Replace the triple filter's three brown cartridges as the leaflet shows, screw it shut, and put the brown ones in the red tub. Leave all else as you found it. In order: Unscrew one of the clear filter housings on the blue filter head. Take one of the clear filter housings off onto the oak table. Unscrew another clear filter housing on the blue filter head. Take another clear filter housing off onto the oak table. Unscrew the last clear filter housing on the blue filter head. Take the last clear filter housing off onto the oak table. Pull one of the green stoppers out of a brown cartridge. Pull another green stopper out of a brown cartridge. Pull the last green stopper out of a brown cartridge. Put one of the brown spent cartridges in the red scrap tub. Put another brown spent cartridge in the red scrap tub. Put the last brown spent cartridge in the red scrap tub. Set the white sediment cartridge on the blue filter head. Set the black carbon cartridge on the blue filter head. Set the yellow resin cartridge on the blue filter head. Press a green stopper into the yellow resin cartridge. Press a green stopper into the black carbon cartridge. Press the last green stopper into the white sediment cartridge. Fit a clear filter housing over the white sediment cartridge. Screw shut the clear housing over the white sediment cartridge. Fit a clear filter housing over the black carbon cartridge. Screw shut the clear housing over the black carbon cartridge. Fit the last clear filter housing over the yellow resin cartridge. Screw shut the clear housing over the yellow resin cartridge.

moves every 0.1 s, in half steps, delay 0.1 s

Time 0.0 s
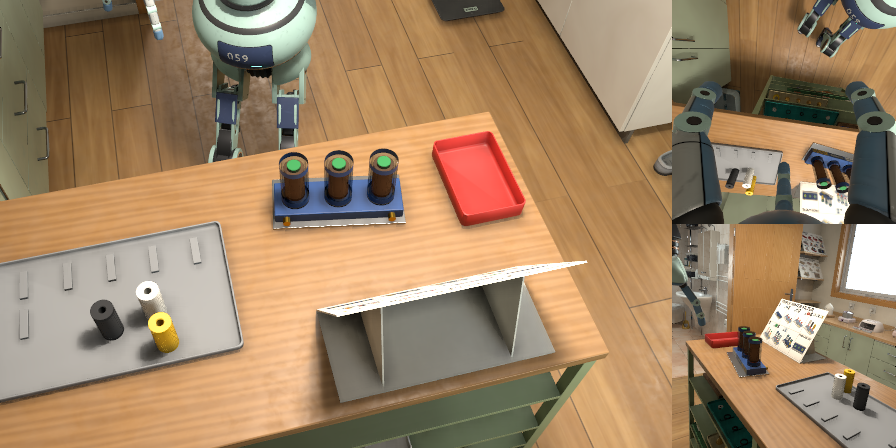C556 R408748551500600500600500490142t500418647i571541647m429541647e448668626

hold
B502502500
B505507500
B510515500
B516522500
B520527500
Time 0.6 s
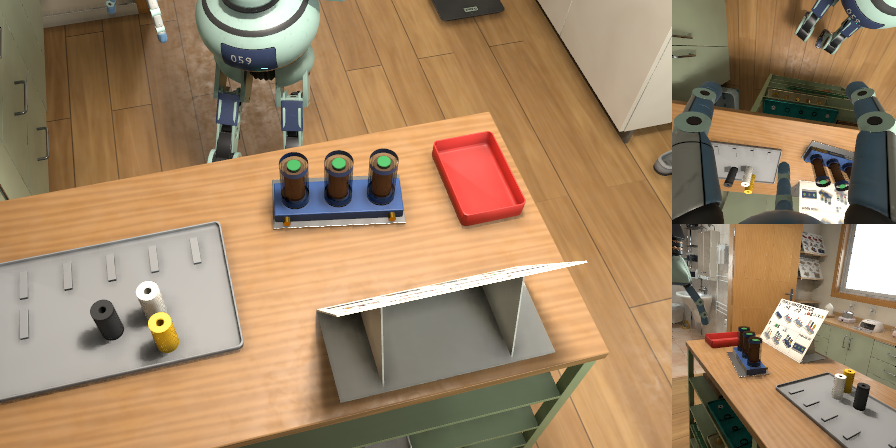C556 R413748547500600500600500490142t500418647i571541647m429541647e453668621

B523531500
B524533500
B524533500
B523532500
B521528500
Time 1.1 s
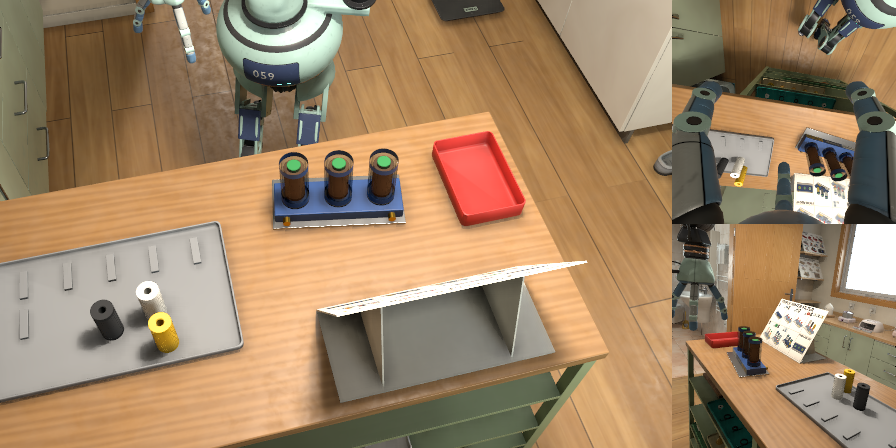C556 R429748532500600500600500490142t500418647i571541647m429541647e469668606

B517522501
B512517501
B507510500
hold
hold
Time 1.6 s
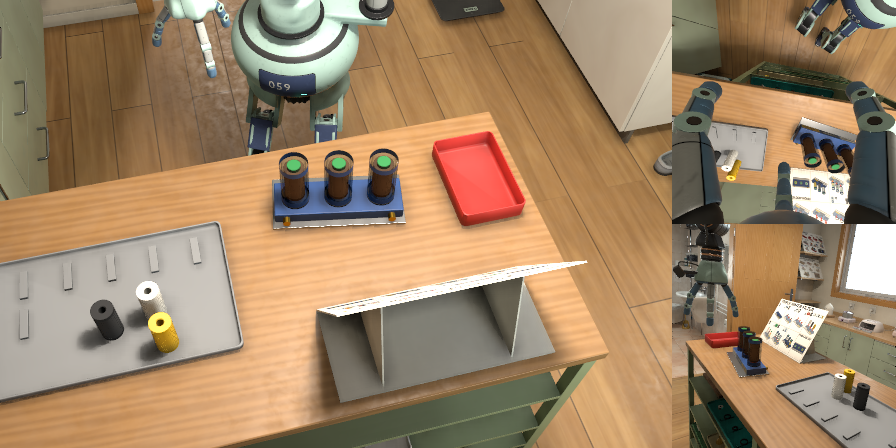C556 R437748525500600500600500490142t500418647i571541647m429541647e477668600

hold
hold
hold
hold
hold
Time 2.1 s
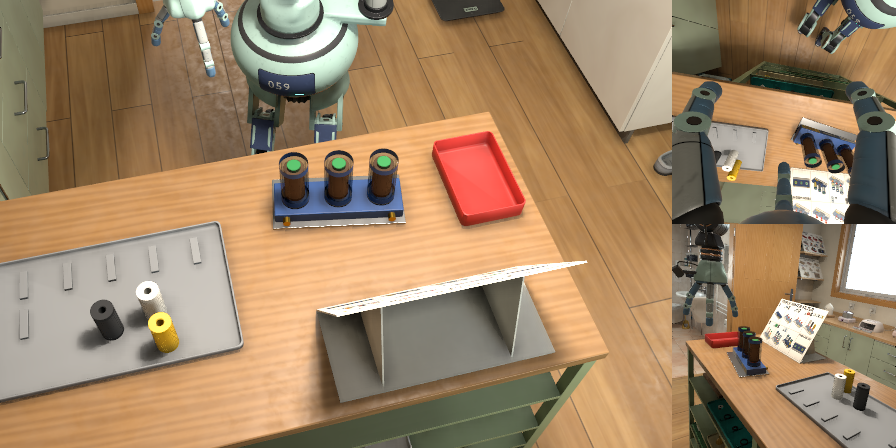C556 R436748525500600500600500490142t500418647i571541647m429541647e476668600

R529502486500534500500t500503500i497498500m503498500
R560504471500572500500t500512500i490494500m510494500
R580508462500596500500i490494500m510494500
R587514458498606501500t500510500i491495500m509495500
R591518456497610499500t500507499i491495499m509495499
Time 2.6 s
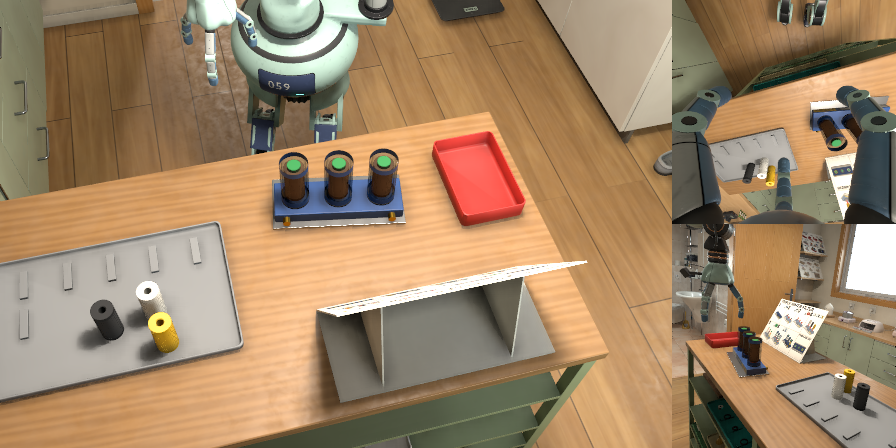C556 R452750518499600500573501432123t500430647i560535647m440535647e475668599

R593520456499612498500t500506500i491495500m509495500
R592522454499610498500t500505500i490495500m510495500
R590522454499610498500t500506500i490494500m510494500
R593522456497612497500t500507500i490494500m510494500
R593524456497612497500t500508500i490494500m510494500
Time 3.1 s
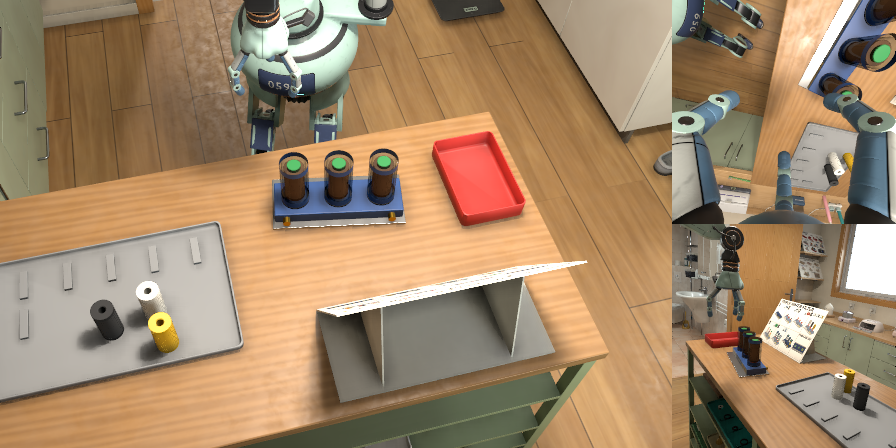C556 R476756505499600500478500403096t500440647i546527647m454527647e474670589

R591524456497612499500t500508500i490494500m510494500
R589524457499610498500t500508500i496498500m504498500
R593524456499612496500t500509500i496498500m504498500
R592526454497612497500t500509500i497498500m503498500
R590526454497612499500t500501500i496498500m504498500
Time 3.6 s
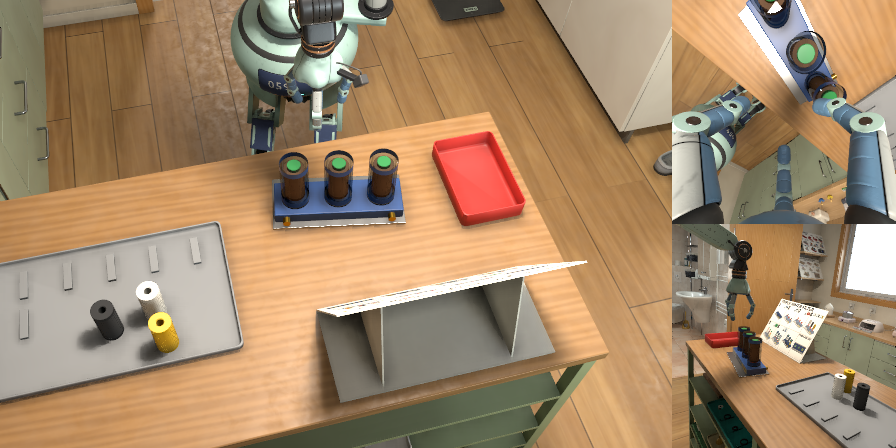C556 R501762493499600500405499470074t500452647i538522647m462522647e480674574

R591528456499612498500t500509499i485491497m515491497
R591528456499610498500t500502500i499499500m501499500
R587530458497608499500t500511498i489494497m510494497
R576530463497598499500t500502500i506504501m494504501
R560528471497580499500
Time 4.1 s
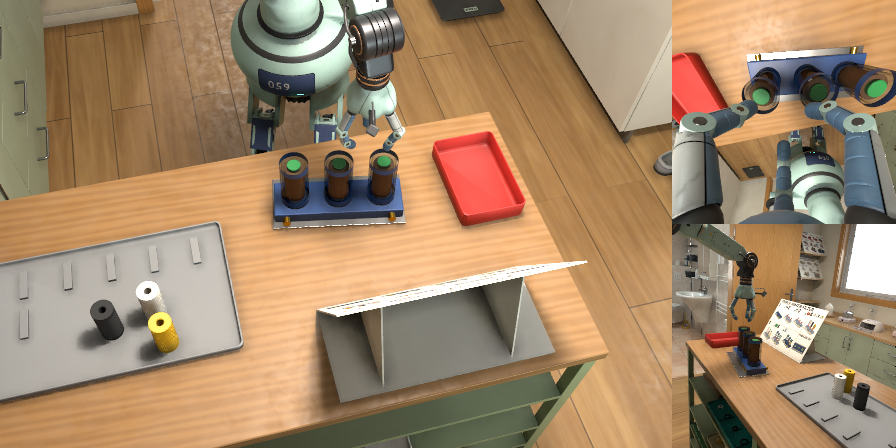C556 R524770482499600500424499565054t500461646i528516645m471516645e490684558

R533516485499544498500t500498501
R511506494499516498500
hold
hold
R501514504500502500500
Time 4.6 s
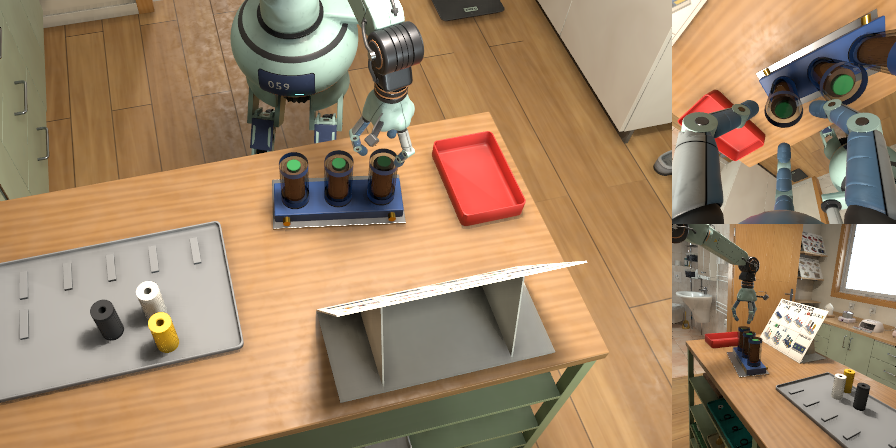C556 R528772480500600500438500579065t500459647i535520647m465520647e493686556

R502528506500504500500
R502540506500504500500
R501546502
R501540502
R500530500
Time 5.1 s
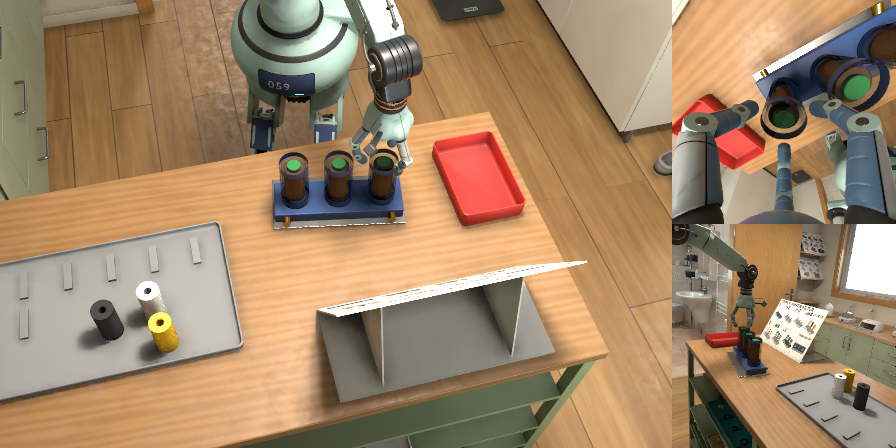C556 R529782481500600500440500580066t500459647i535521647m465521647e494687554

hold
R500504500
hold
R500500500
Rt500506500i495497500m505497500
Rt500512500i490494500m510494500
R500500500500498500500t500512500i490494500m510494500
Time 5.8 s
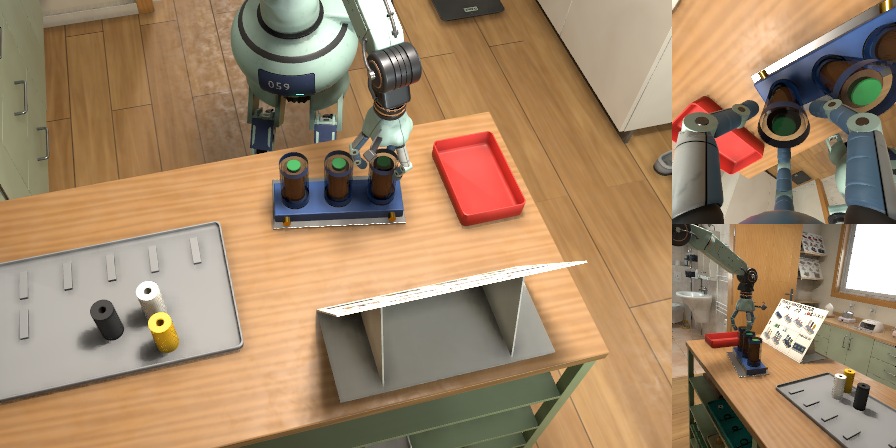C556 R529784481500600500440500580061t500462647i533519647m467520647e494688553

R500500500500496500500t500512500i490494500m504498500
R500500500500494500500t500505498i494496498m507496498
R500502500500484500500t500514494i482489492m520489492
R498502501500470500500t500523489i472482484m531482484
R500500500500434500500t500526489i470481483m533482483
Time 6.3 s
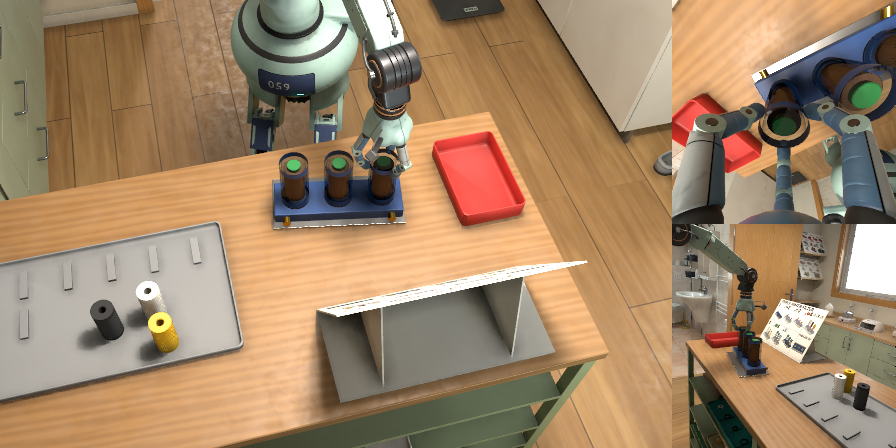C556 R529784481500600500433500574052t500467647i528517647m469517647e494688553

R500498500500400500500i471482484
R500498500500386500500
R498498501500382500500
R498498501500382500500
R498498501500380500500
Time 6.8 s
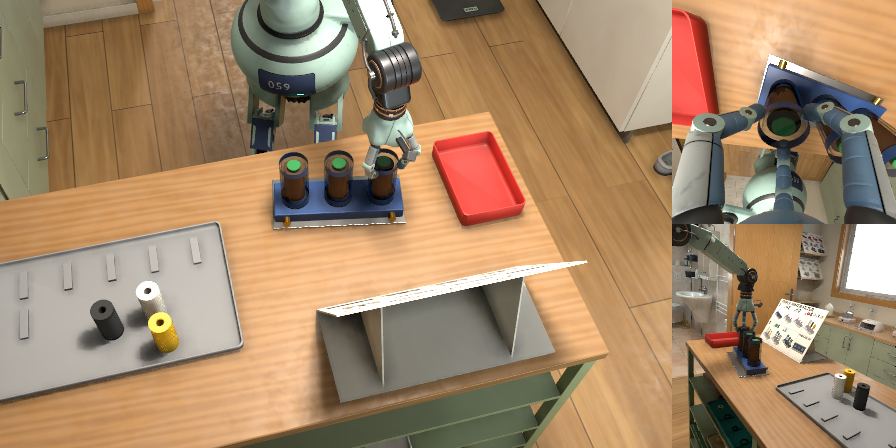C556 R529784481500600500401500489051t500467646i528516646m470517646e494688553

R498498501500380500500
R498498501498380501500
R497498499498380501500
R497498499501382502500
R497498499501384502500
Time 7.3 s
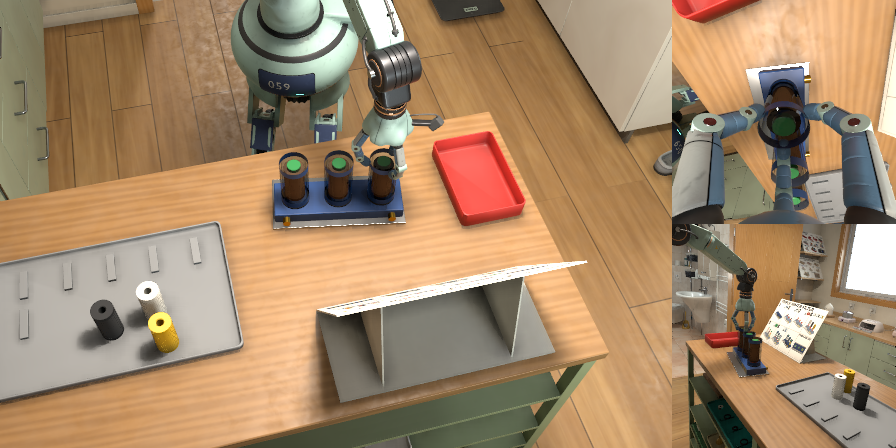C556 R529784481500600500467500406051t500467646i529516646m470517646e494688554

R497498499500382500500
R497498499500380500500
R497498497500382500500
R499498496500380500500
R499498498498382501500
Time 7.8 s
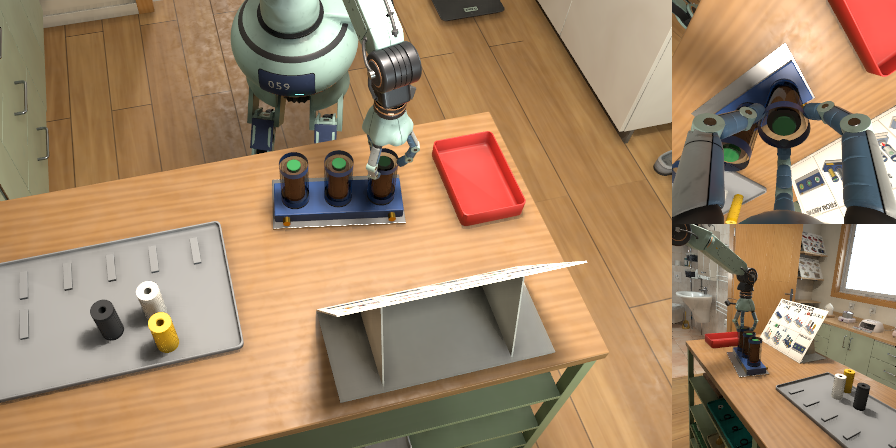C556 R529783481500600500569500428051t500467646i529516646m471517646e494688553

R499498498498380501500i469484484m531483484
R499498498500382500500
R499498498500382500500
R499498498498384501500
R499498498498382501500
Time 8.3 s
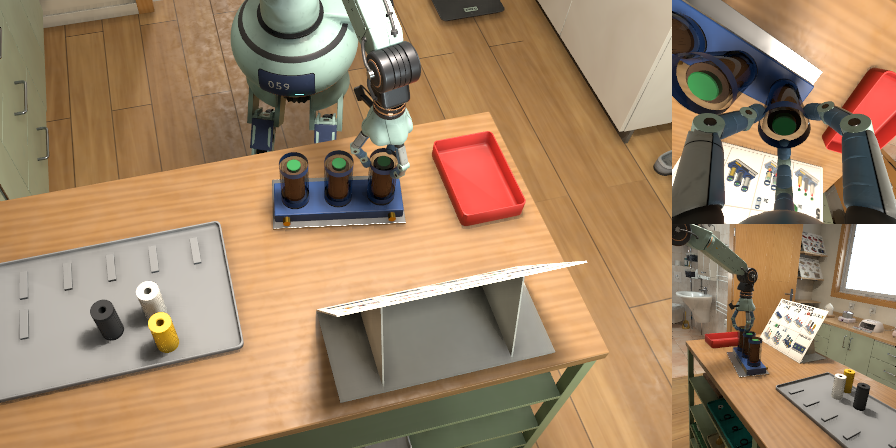C556 R529783481500600500595500530051t500468646i529517646m471517646e494688554

R501498497501380502500
R501498497501382502500
R500498500500382500500
R500498500500382500500
R500498500500388500500
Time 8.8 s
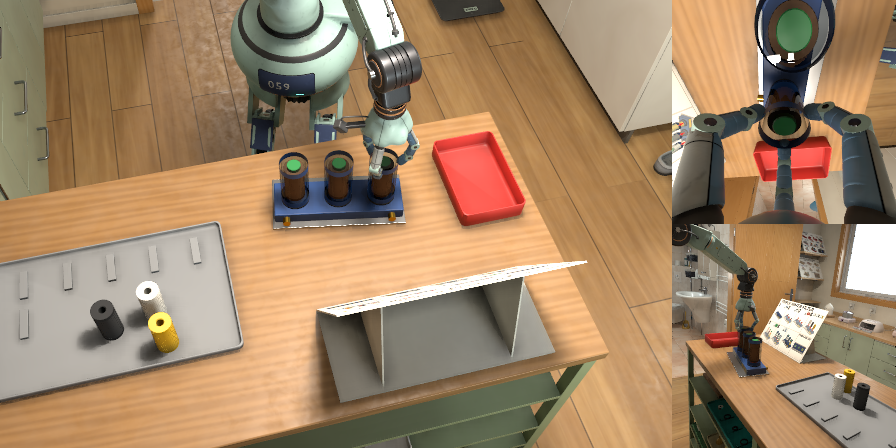C556 R529783481500600500515500599051t500468646i529517646m470517646e494688554

R500498500500432500500
R500498500500476500500
hold
hold
hold
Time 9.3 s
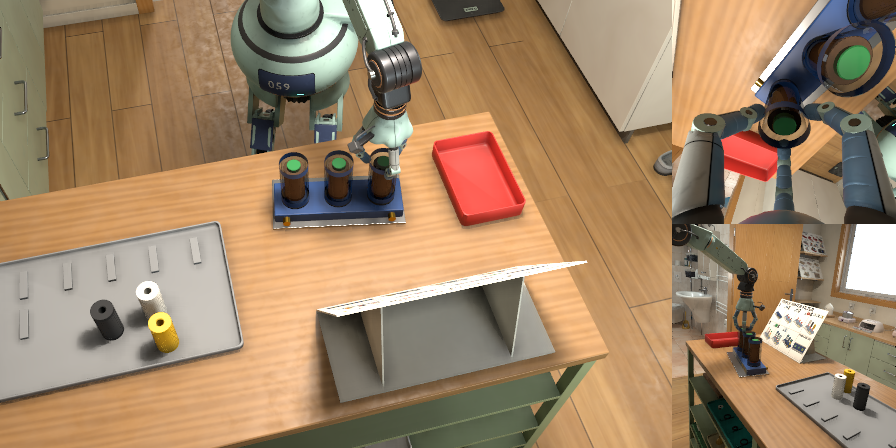C556 R529783481500600500473500596051t500468646i529517646m470517646e494688553

hold
hold
R498496501
hold
hold
R500500500
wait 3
R498498501500502500500t500515495i480489492m520489492
R498496501500504500500t500503499i496498499m504498499
R498496501500512500500t500498500i501501500m499501500
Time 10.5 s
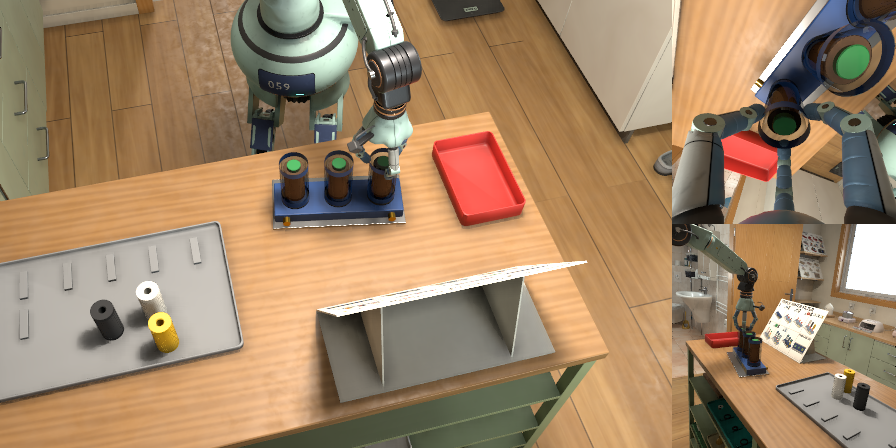C556 R529783481500600500475500597052t500467646i529517647m470518647e494688554

R499498503500526500500t500496500i503502500m497502500
R499498503500562500500t500494500i505503500m496502500
R501498502500600500500t500495500i505503500m496502500
R501500502500618500500t500496500i503502500m498501500
R501500502500620500500t500499500
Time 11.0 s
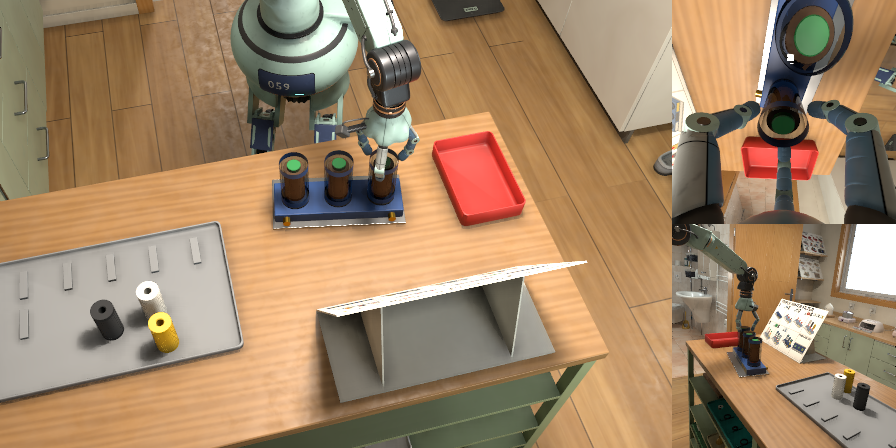C556 R529783482500600500541500591064t500460647i534520647m465520647e494687554

R500500500500618500500
R500500500500618500500
R500500500500618500500
R500500500500620500500
R500500500500620500500
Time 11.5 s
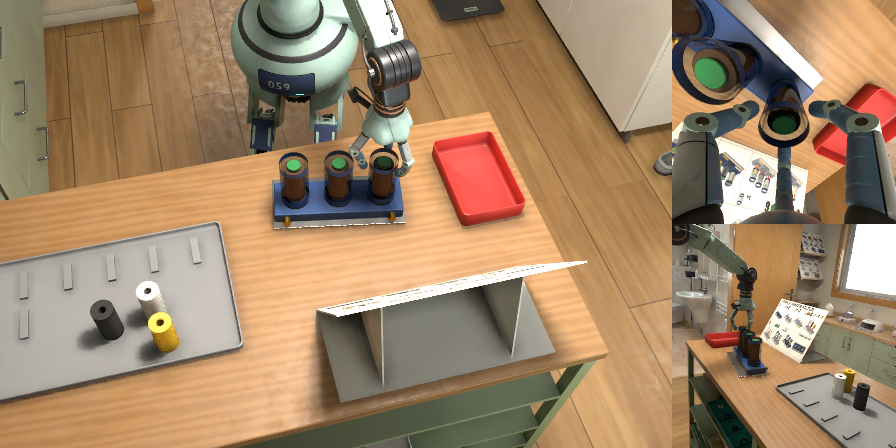C556 R529783482500600500600500504064t500460647i534520647m465520647e494687554

R500500500500620500500
R500500500500618500500
R500500500499618498500
R500500500499618498500
R500500500500618500500
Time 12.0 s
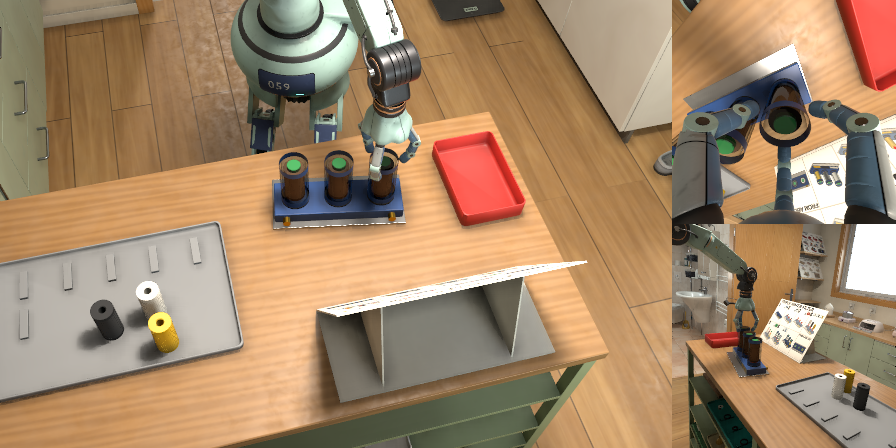C556 R529783482500600500546500411064t500460647i534520647m465520647e493687554

R500500500500618500500
R500500500500620500500
R500500500500620500500
R500500500500618500500
R500500500499620498500
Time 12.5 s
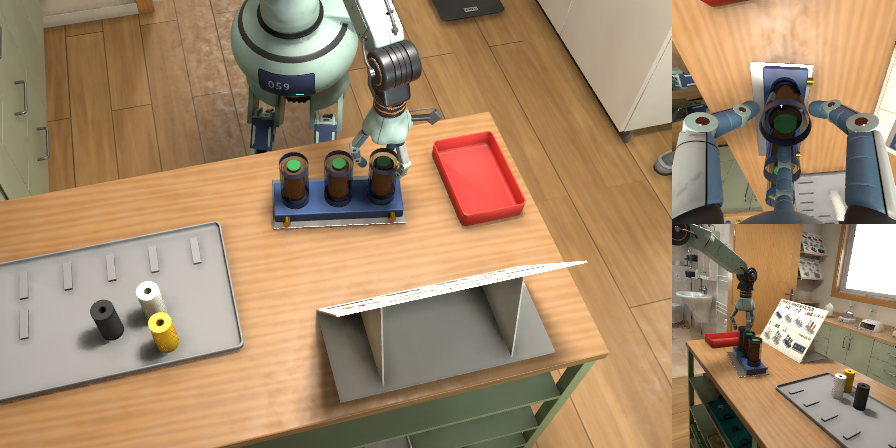C556 R529783482500600500441500419064t500460647i534520647m465520647e494687554

R500500500497620499500
R500500500500616500500
R500500500500618500500
R500500500500618500500
R500500500500620500500
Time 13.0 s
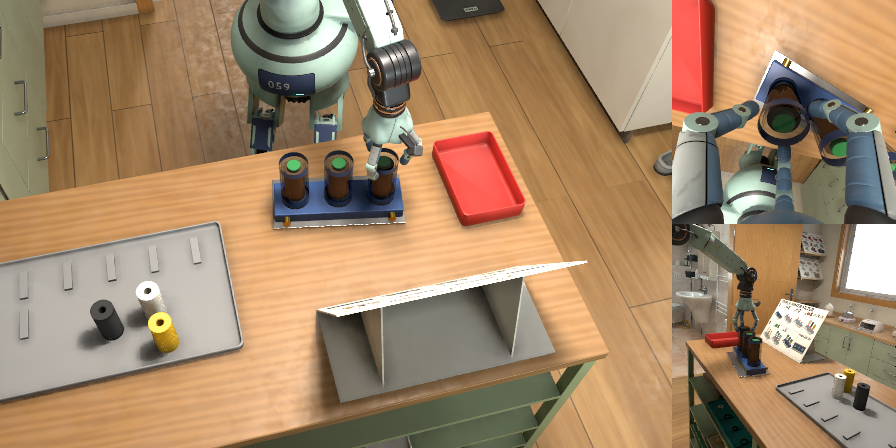C556 R529783482500600500402500518064t500460647i534520647m465520647e494687554

R500500500500618500500
R500500500500612500500
R500500500500570500500
R500500500500524500500
hold
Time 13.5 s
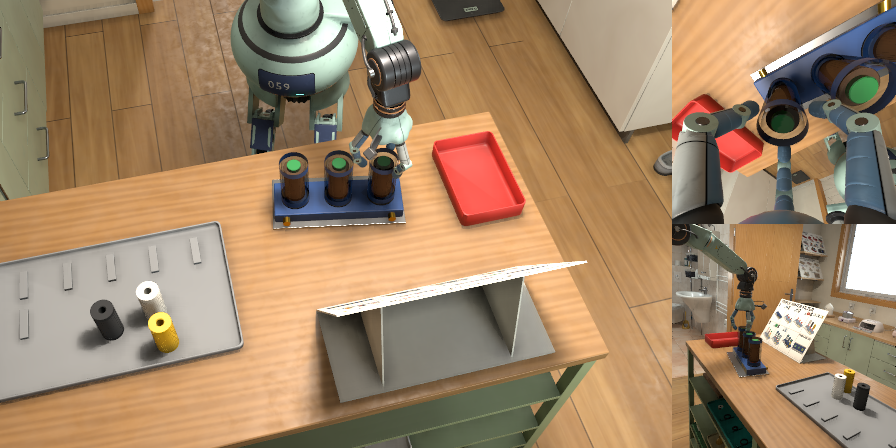C556 R529783482500600500441500581064t500460647i534520647m465520647e494687554

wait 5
R500502500
hold
hold
hold
R500500500498498501500t500512500i490494500m510494500
R500500500498496501500
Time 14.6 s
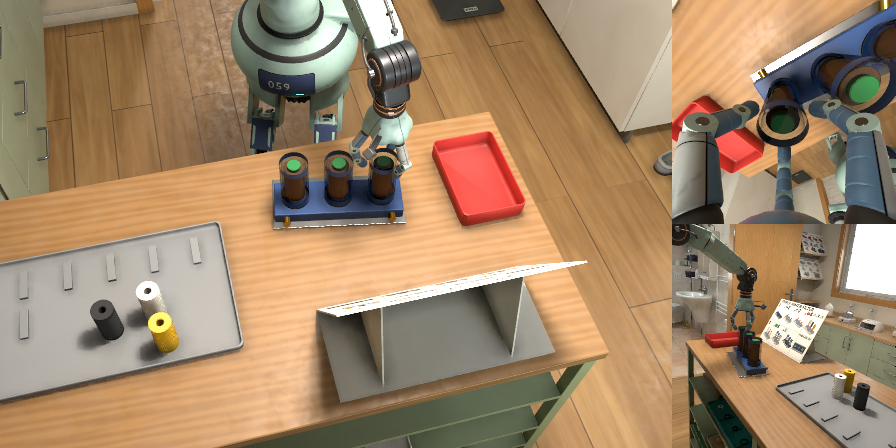C556 R529783482500600500441500580064t500460647i534520647m465520647e494687554

R502500499500488500500t500512500i490494500m511494500
R500500500502474499500t500505498i495497498m506496498
R501500502500438500500t500515494i483489492m518489492
R501500502500400500500t500524490i472483485m529482485
R500500500500382500500t500527489i469481483m532481483
